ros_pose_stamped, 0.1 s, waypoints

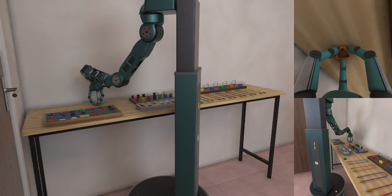R 533 -152 16, 1 0 -100, 30 95 0, 30, tips 0 -23 153, 21 12 153, -20 12 153. Base. Camera -294 1246 426, 30 -92 -24, -95 -31 -3
pose: {position: {x: 0.5330, y: -0.1524, z: 0.0158}, orientation: {x: 0.151, y: 0.989, z: 0.001, w: 0.005}}
gripper: {position: 0.0305}
thumb: {thumb_x: 0.0000, thumb_y: -0.0233, thumb_z: 0.1526}
index: {index_x: 0.0205, index_y: 0.0118, index_z: 0.1527}
middle: {middle_x: -0.0204, middle_y: 0.0118, middle_z: 0.1530}
base: {forward: 0.0000, left: 0.0000, turn_left: 0.000}

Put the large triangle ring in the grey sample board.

pose: {position: {x: 0.5325, y: -0.1525, z: 0.0142}, orientation: {x: 0.150, y: 0.989, z: -0.001, w: 0.005}}
gripper: {position: 0.0277}
thumb: {thumb_x: 0.0000, thumb_y: -0.0223, thumb_z: 0.1521}
index: {index_x: 0.0197, index_y: 0.0110, index_z: 0.1523}
middle: {middle_x: -0.0183, middle_y: 0.0104, middle_z: 0.1526}
